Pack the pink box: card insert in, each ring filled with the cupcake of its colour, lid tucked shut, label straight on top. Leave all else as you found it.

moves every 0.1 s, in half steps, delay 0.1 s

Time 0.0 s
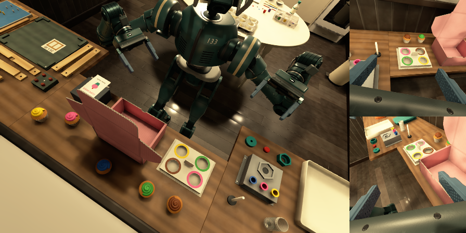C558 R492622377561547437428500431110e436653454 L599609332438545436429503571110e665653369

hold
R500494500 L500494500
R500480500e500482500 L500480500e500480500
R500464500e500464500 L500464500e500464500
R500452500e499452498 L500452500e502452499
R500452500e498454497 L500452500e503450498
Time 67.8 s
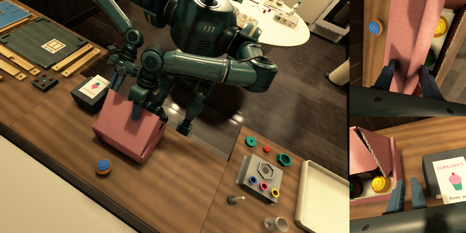C558 R459646364465569436411497545013e429578448 L491634329482593467545537581043e575580338

R467496519516474523500e480528549 L511540517468500517500
R470498520515472526500 L511542517466500518500
R470498520515472526500e488520544 L509538513469500516500
R470498520514472524500e490522543 L506530508479500512500
R472500519516472523500e492520539 L504520507
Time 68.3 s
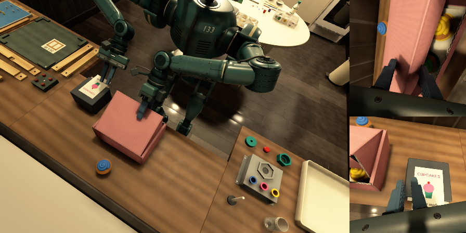C558 R449645371466571438406471519013e424586464 L493644333469575442536566566043e576580338

R474502519516472523500e494524535 L503510505503500498500
R478502514514472524507e496522529 L503504505516500492500
R483502511513472527500e496514522 L504502507524500486500
R488500508510472529516 L507504514529500486507
R490502507510474529500e498512511 L512506526526500488500
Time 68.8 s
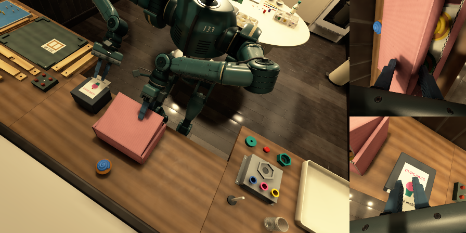C558 R444645375466572439412453493020e423590470 L494645334472580447538560570044e577580338

R492502506509474528510e498516511 L514512529519500489522
R491502504511474527500 L515524526512500492500
R491502504511474527510 L512534521507500496516
R491502504509474528500e499514513 L508542516
R492502506509474528510e497520514 L504544509e492512498
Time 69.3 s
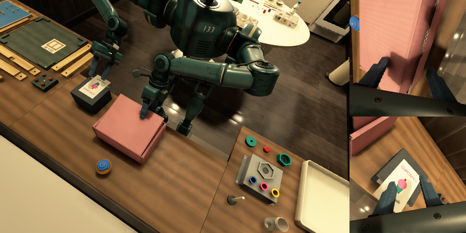C558 R442645376463569437431435468047e423592473 L498650341478589460543546578077e577583337

R492504506510474529500 L503542505
R493504504509474528509 L502530503
R495504503509474525500 L501516502
R496502501509480521500 L500496500
R496502501506486516500 L500478500
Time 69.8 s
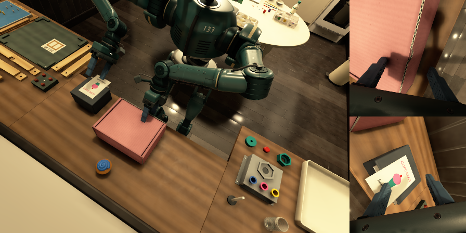C558 R440646377462565434462424447066e423595477 L498658342478589460543545578077e576585336

R497502499503494508500 L499462498
L499454498
R500500500500500500503 L500466500
L499482498
hold
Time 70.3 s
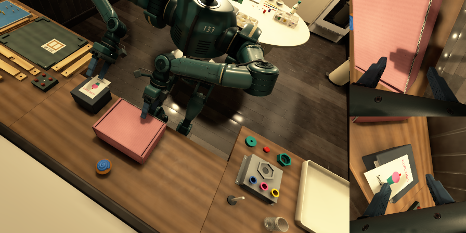C558 R439647377462564434468423444068e423596477 L498650342479589460543545578076e577582337

hold
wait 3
B496500500
B484500500
B470500500
B464500500
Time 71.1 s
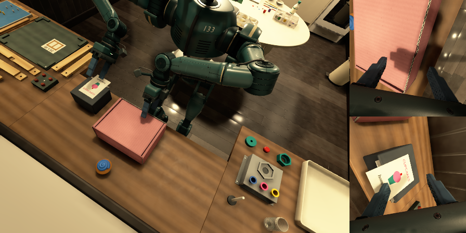C558 R441647380462565434468424444069e426596482 L500650345479590461543545579076e580582342

B469500500
hold
hold
hold
hold
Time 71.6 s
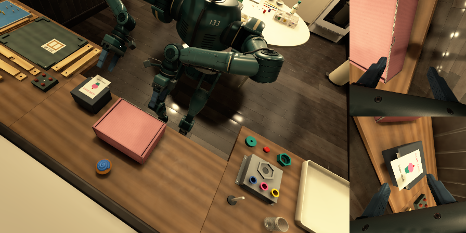C558 R446647389462564434468423444069e430596489 L505650354479589460543545578076e584582349

R502498503 L502498503
hold
hold
R493510490 L518492488
R487522480e497512481 L541482475
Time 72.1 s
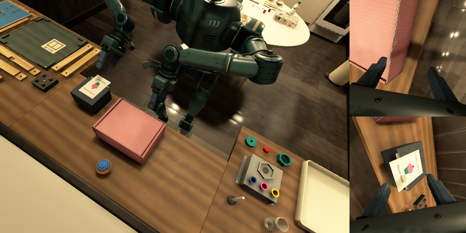C558 R446647389462564434468423444069e430596488 L505650353479589460543545578076e586581348

R483530471e495518474 L561476455497500502500
R482532469 L570474439492500506500
R484528472 L574474427489500505500
R488522479500500500460 L573474425487500506500
R492514488500502500460 L572476423487500506500
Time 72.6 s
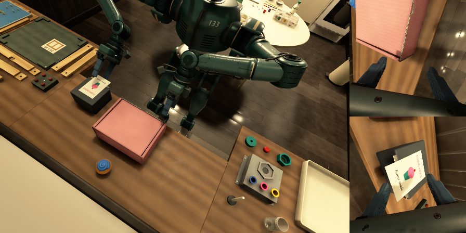C558 R442653383462564434468423444069e429598483 L520644341476587456542550576076e604581346

R498504497500500500460 L572476423487500506500e595508513
R501498502500500500460 L572474423487500506500
R500498500498500501460 L570476422487498506500
R499500498498500501460 L567480424487498506500
R499500498 L562480430490500507500
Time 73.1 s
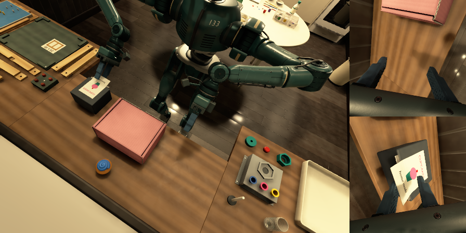C558 R442655383462565434468424444026e429599483 L540637319471578445537562569076e633586350

R499500498 L547484447493500504500
R500502500 L528490467494500502500
L512494485
R499500503
hold
